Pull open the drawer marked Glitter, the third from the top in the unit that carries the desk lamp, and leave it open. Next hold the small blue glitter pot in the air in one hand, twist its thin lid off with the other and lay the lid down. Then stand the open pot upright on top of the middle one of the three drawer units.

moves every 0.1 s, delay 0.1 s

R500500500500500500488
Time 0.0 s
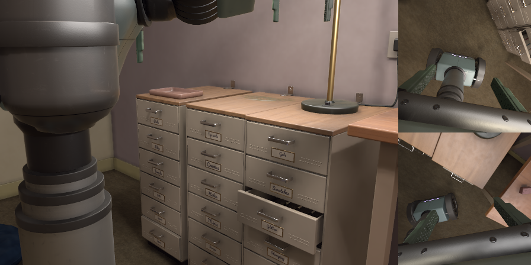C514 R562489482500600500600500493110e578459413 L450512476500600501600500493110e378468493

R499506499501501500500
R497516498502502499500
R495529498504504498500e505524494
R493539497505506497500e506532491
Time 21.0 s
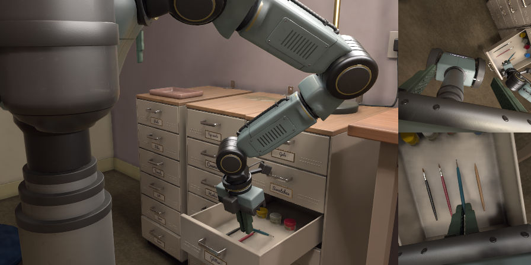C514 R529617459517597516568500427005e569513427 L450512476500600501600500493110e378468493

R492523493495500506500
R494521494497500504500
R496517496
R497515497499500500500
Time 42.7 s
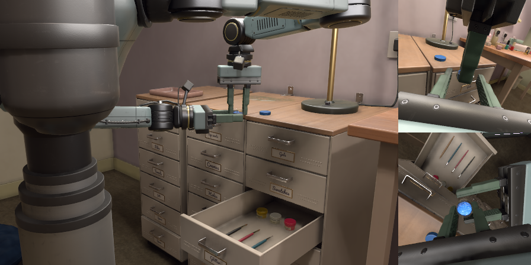C514 R527549500499600500401499490028e571482441 L529550500599500511511500401049e408538461

R499498500 L499501500
R499489501 L491503499
R500479503500501500500 L482506498
R502478516500506500500 L475508497
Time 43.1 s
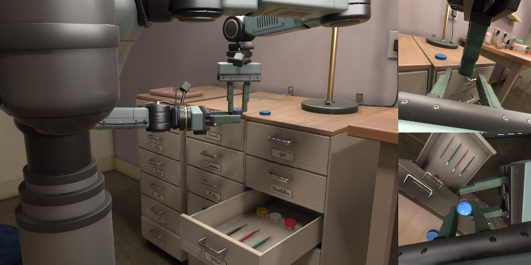C514 R527546500499600500401499490028e572481441 L526551500599500511511500401049e406538461

R505483531500511500500 L472509497
R506493542500515500500 L476509498
R506501546500517500500 L483506498
R507505548500518500500 L491503499
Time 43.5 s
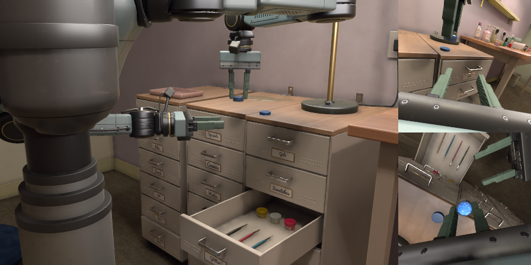C514 R530540517499600499401499511028e565480451 L515554498599500511511500401049e393543460

R507505549501518499500e474500532 L497501500
R507505548501518499500
R507504548501518499500
R507505545500517499500
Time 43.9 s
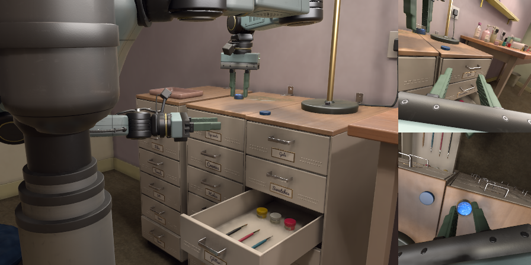C514 R532542535499600500406499534028e556480462 L514555498599500511511500401049e393543460

R506506541500515499500
R505510533501512499500
R504514524501509499500
R503518513501505499500
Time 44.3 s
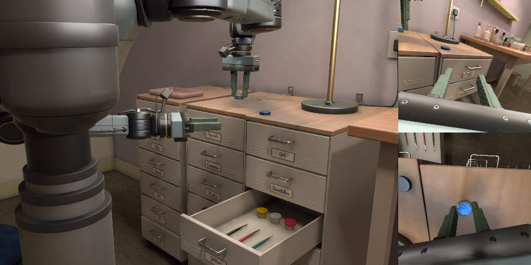C514 R534544551499600500415500553028e537484476 L514555498599500511511500401049e393543460

R502518506
R502512502500501500500
hold
hold
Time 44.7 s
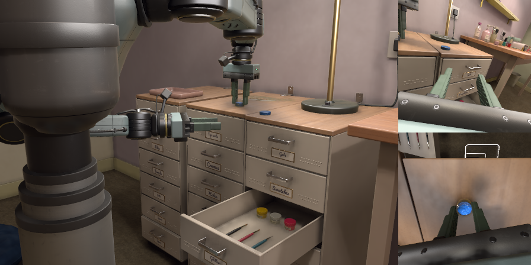C514 R535550554499600500417499556028e526488480 L514555498599500511511500401049e393543460

R500500500
hold
R500502500
R500504500
R500505500
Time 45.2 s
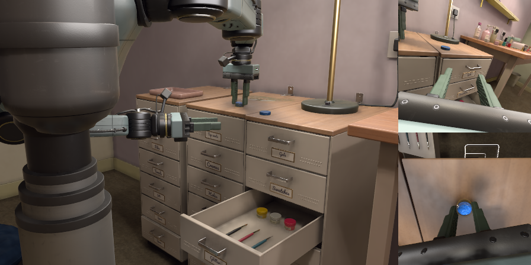C514 R535550554500600500417500556028e526488480 L514555498599500511511500401049e393543460

R500500500
hold
hold
hold
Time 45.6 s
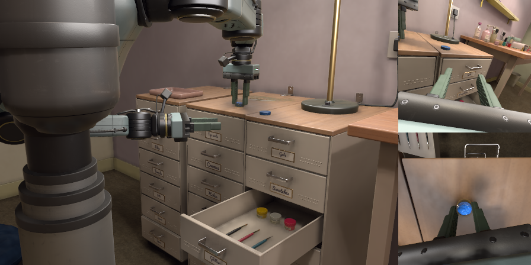C514 R535550554500600500417500556028e526488480 L514555498599500511511500401049e393543460

hold
hold
R500500500500500500527
hold
hold
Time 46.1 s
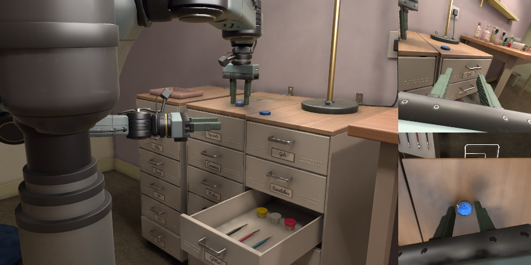C514 R535550554500600500417499556052e526488480 L514555498599500511511500401049e393543460

hold
R500497500
R500487500
R499475500
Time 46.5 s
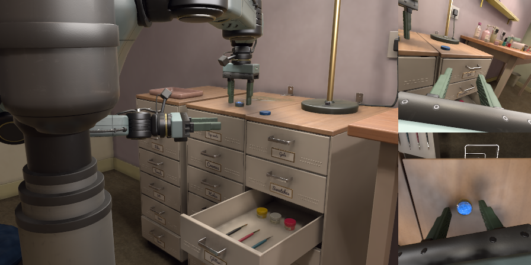C514 R535549554500600500417500556055e526488480 L514555498599500511511500401049e393543460

R497466497
R492465494
R487470488
R483477485
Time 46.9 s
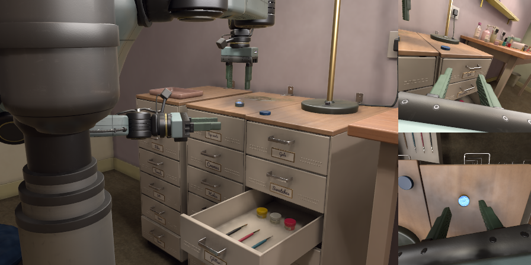C514 R532535552500600501417499556055e533481478 L514555498599500511511500401049e393543460

R485483486
R489488490
R494495495
hold
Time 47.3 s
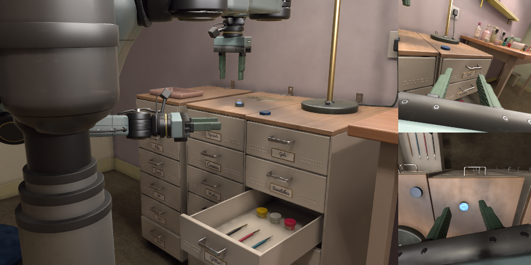C514 R527529546500600501417500556055e541478473 L514555498599500511511500401049e393543460

R500500500
hold
hold
hold
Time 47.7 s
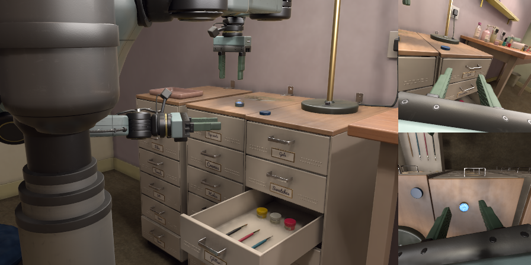C514 R527529546500600500417500556055e542477473 L514555498599500511511500401049e393543460

hold
hold
hold
hold
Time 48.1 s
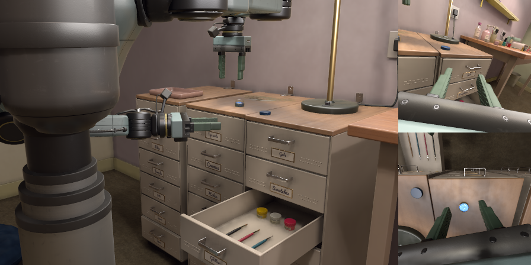C514 R527529546500600500417500556055e542477473 L514555498599500511511500401049e393543460

done
